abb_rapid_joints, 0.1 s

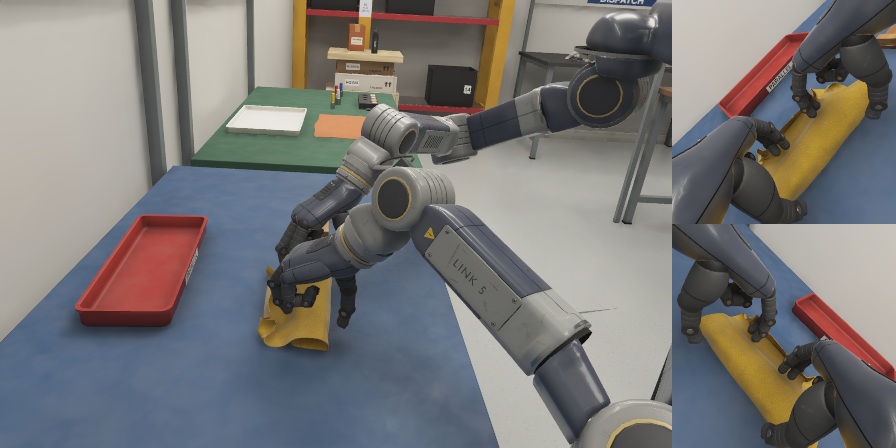R joints 36 64 -80 98 48 -66 36, 525 -44 884, -1 12 -99, 91 42 5, 62, tips 15 8 124, 24 85 125, 6 85 125, -10 40 66, -21 39 59. L joints 37 53 -72 101 40 -74 32, 521 64 883, 0 -13 -99, -94 35 -5, 62, tips 15 -8 125, 24 -85 125, 6 -85 125, -10 -40 66, -21 -40 59. Torso joints 528. Base. Camera 490 661 1279, 2 -91 -41, -100 -4 5
T_ROB_R: MoveAbsJ [36.4,63.5,-80.4,98.4,47.8,-65.5,35.9], vmax, fine, tool0;
T_ROB_R: g_MoveTo 61.8;
T_ROB_R: Set_thumb [14.6,8.4,124.4];
T_ROB_R: Set_index [23.7,85.1,125.3];
T_ROB_R: Set_middle [6.4,85.2,125.2];
T_ROB_R: Set_ring [-9.8,39.9,66.2];
T_ROB_R: Set_little [-21.4,39.3,59.3];
T_ROB_L: MoveAbsJ [37.4,52.6,-71.6,101.3,39.6,-73.6,31.7], vmax, fine, tool0;
T_ROB_L: g_MoveTo 62.2;
T_ROB_L: Set_thumb [14.6,-7.9,124.6];
T_ROB_L: Set_index [23.8,-85.2,125.5];
T_ROB_L: Set_middle [6.1,-84.9,125.3];
T_ROB_L: Set_ring [-9.7,-40.4,65.8];
T_ROB_L: Set_little [-21.3,-39.6,59.0];
Set_torso [528.5];
Set_base [0.0,0.0,0.0];

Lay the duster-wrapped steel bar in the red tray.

T_ROB_R: MoveAbsJ [36.8,61.5,-81.9,97.4,45.8,-63.7,35.3], vmax, fine, tool0;
T_ROB_R: g_MoveTo 61.6;
T_ROB_R: Set_thumb [14.7,8.5,124.4];
T_ROB_R: Set_index [23.7,85.3,125.3];
T_ROB_R: Set_middle [6.4,84.9,125.2];
T_ROB_R: Set_ring [-9.8,39.9,66.4];
T_ROB_R: Set_little [-20.9,39.6,58.4];
T_ROB_L: MoveAbsJ [38.2,50.6,-72.9,100.3,38.2,-71.4,30.4], vmax, fine, tool0;
T_ROB_L: Set_thumb [14.7,-8.0,124.6];
T_ROB_L: Set_index [23.8,-85.4,125.5];
T_ROB_L: Set_middle [6.1,-85.1,125.3];
T_ROB_L: Set_ring [-9.7,-40.4,66.0];
T_ROB_L: Set_little [-20.9,-39.6,58.3];
Set_base [0.0,-0.1,0.0];
